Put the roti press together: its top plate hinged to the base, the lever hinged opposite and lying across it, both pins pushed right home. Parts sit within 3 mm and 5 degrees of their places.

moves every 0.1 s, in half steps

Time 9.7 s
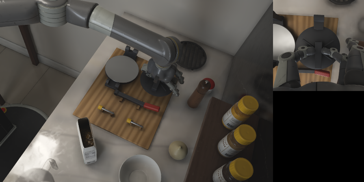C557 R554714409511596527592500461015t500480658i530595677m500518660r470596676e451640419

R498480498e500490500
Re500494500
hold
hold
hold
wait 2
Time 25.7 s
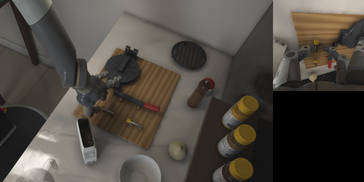C557 R493715375526595517539473588026t500474676i530623659m500524678r470623659e431564384

R498512502
R496520502r500503497
R496524500
R498524500500498500500e517516496
R500522500
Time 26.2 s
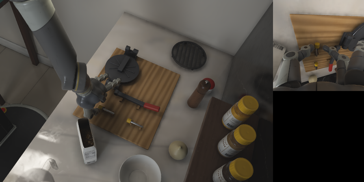C557 R493720375526595518538473589026t500474676i530623659m500524678r470622659e434567382

R500518500
R500514500
hold
hold
Ri500502498m500499500r500502498
Rt500504500m500495500
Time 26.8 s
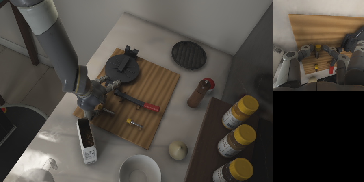C557 R493724375526595518537473589026t500474676i530622659m500524678r470622659e436569381

hold
Rt500504500m500495500r500503497
Rt500504500m500495500
Rt500504500m500495500
Rt500504500m500495500
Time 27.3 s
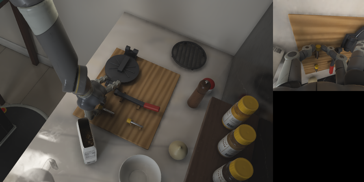C557 R493724375526595518537473589015t500479676i530621660m500517678r470621660e436569381

Rt500503499m500494498r500503497
Rt500509496i500499500m500484493r500500499
Rt500515494i500496504m500476488r500496503
Rt500516493i500493506m500475487r500494505
Rt500516493i500493505m500475488r500494504
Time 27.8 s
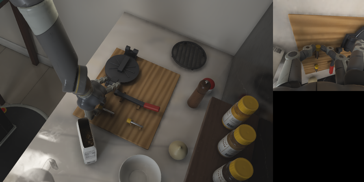C557 R493724375526595518537473589011t500480675i530616664m500515677r470614666e436569381

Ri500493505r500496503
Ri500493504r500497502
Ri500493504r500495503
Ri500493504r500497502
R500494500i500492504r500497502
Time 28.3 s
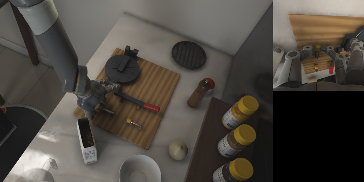C557 R493724375526595518537473589011t500481675i530606671m500515677r470607671e436569381

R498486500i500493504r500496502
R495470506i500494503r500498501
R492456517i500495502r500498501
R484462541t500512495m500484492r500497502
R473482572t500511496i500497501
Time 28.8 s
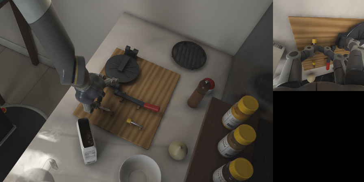C557 R491715380526595518537473589000t500486673i530596676m500504673r470604672e430563385

R468498583500500500500t500497503i500529481m500506505r500521484e479484532
R479500552t500498503m500505505
R492500515t500500502m500503504
Rt500503501m500499501
R500500498500500500500t500498500i500502498m500505500
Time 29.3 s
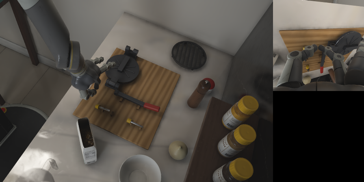C557 R486715391526595518537473589000t500486675i530624657m500509678r470624657e427560389

R500500498498500498500t500490500m500514500
R501500494496500496500
R504500484495500491500e499498492
R502502480493500489500e498502518
R496510480493500491500e504512559
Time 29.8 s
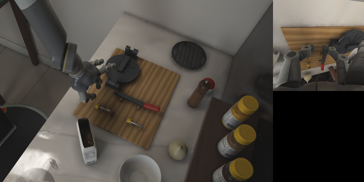C557 R487715388532594514536474590022t500476676i530625657m500522678r470625657e427560389

R491518487e509528591
R493518491496502498500e508538609
R501502490494502495500e495540616
R513484493495498491500e483540617
R509490495495498493500e485552609
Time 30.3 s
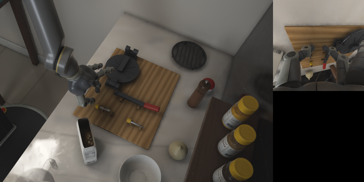C557 R487717385536593511535476591023t500476676i530625657m500523678r470625657e426569417

R499506492e492564600
R497508490496502496500e493574594
R503500490497502494500e487576593
R507492493495500493500e479584590
R505498490495500493500e477604590
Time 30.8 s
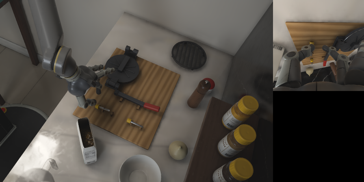C557 R488716383540591507534478591023t500476676i530625657m500523678r470625657e423589443

R503502488495500491500e478624584
R505502486495498491500e479624570
R503504486495500491500e479610552
R502508484493500491500e480602536
R502514482493500489500e474612536
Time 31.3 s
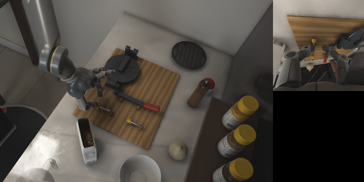C557 R489716380546589503532480593023t500476676i530625657m500523678r470625657e416619460

R502516484493500489500
R501516490
R501512494e485572509
R498508496500500498500
hold
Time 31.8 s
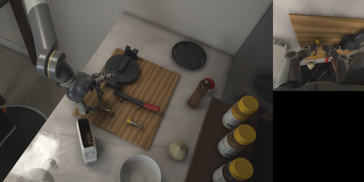C557 R490719377551586500531482593023t500476676i530625657m500523678r470625657e412639464

hold
hold
R498508502
R496516504500502500500
R496522502
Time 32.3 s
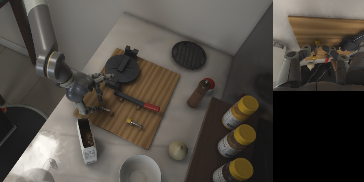C557 R490721377551586500531481593023t500476676i530625657m500523678r470625657e412640464

R496524500
R498518500
R500510500
Rt500499501
R502508502t500502501m500496500
